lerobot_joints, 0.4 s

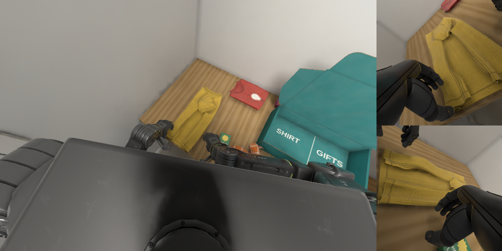R joints 27 42 -90 132 -9 -76 72, 290 -50 875, 3 2 -100, 92 38 4, 38, tips 12 14 104, 18 65 105, 3 65 105, -11 65 102, -23 66 92. L joints -29 15 -11 134 6 -66 2, 317 153 873, 0 1 -100, -95 30 1, 40, tips 12 -13 104, 18 -65 106, 3 -66 106, -11 -66 102, -23 -68 92. Torso joints 831. Base. Camera 110 10 1477, 40 7 -91, 18 -98 0
{"right_j1.pos": 27.4, "right_j2.pos": 41.7, "right_j3.pos": -89.5, "right_j4.pos": 132.2, "right_j5.pos": -9.2, "right_j6.pos": -76.3, "right_j7.pos": 72.1, "right_grip.pos": 47, "right_thumb_x.pos": 12.3, "right_thumb_y.pos": 14.4, "right_thumb_z.pos": 104.3, "right_index_x.pos": 17.8, "right_index_y.pos": 64.5, "right_index_z.pos": 105.1, "right_middle_x.pos": 3.4, "right_middle_y.pos": 64.7, "right_middle_z.pos": 105.3, "right_ring_x.pos": -10.6, "right_ring_y.pos": 64.9, "right_ring_z.pos": 102.4, "right_little_x.pos": -23.4, "right_little_y.pos": 66.4, "right_little_z.pos": 92.0, "left_j1.pos": -28.6, "left_j2.pos": 15.1, "left_j3.pos": -11.4, "left_j4.pos": 133.9, "left_j5.pos": 6.2, "left_j6.pos": -65.8, "left_j7.pos": 1.7, "left_grip.pos": 50, "left_thumb_x.pos": 12.4, "left_thumb_y.pos": -12.8, "left_thumb_z.pos": 104.4, "left_index_x.pos": 18.1, "left_index_y.pos": -65.4, "left_index_z.pos": 105.7, "left_middle_x.pos": 3.3, "left_middle_y.pos": -66.0, "left_middle_z.pos": 105.7, "left_ring_x.pos": -10.6, "left_ring_y.pos": -66.3, "left_ring_z.pos": 102.2, "left_little_x.pos": -23.5, "left_little_y.pos": -67.7, "left_little_z.pos": 92.1, "t1.pos": 830.5, "forward.pos": 0.0, "left.pos": 0.0, "turn_left.pos": 0.0}

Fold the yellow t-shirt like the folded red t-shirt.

{"right_j1.pos": -0.5, "right_j2.pos": 23.2, "right_j3.pos": -64.0, "right_j4.pos": 127.2, "right_j5.pos": -20.7, "right_j6.pos": -82.1, "right_j7.pos": 52.6, "right_grip.pos": 53, "right_thumb_x.pos": 12.2, "right_thumb_y.pos": 11.3, "right_thumb_z.pos": 104.3, "right_index_x.pos": 17.7, "right_index_y.pos": 65.7, "right_index_z.pos": 105.1, "right_middle_x.pos": 3.4, "right_middle_y.pos": 67.3, "right_middle_z.pos": 105.3, "right_ring_x.pos": -10.5, "right_ring_y.pos": 66.0, "right_ring_z.pos": 102.4, "right_little_x.pos": -23.4, "right_little_y.pos": 68.4, "right_little_z.pos": 92.0, "left_j1.pos": -25.7, "left_j2.pos": 20.3, "left_j3.pos": -11.4, "left_j4.pos": 131.8, "left_j5.pos": 14.9, "left_j6.pos": -64.8, "left_j7.pos": -2.8, "left_grip.pos": 52, "left_thumb_x.pos": 12.5, "left_thumb_y.pos": -12.4, "left_thumb_z.pos": 104.4, "left_index_x.pos": 18.1, "left_index_y.pos": -66.2, "left_index_z.pos": 105.7, "left_middle_x.pos": 3.3, "left_middle_y.pos": -66.2, "left_middle_z.pos": 105.6, "left_ring_x.pos": -10.6, "left_ring_y.pos": -66.5, "left_ring_z.pos": 102.2, "left_little_x.pos": -23.4, "left_little_y.pos": -67.9, "left_little_z.pos": 92.1, "t1.pos": 830.8, "forward.pos": 0.0, "left.pos": 0.0, "turn_left.pos": 0.0}
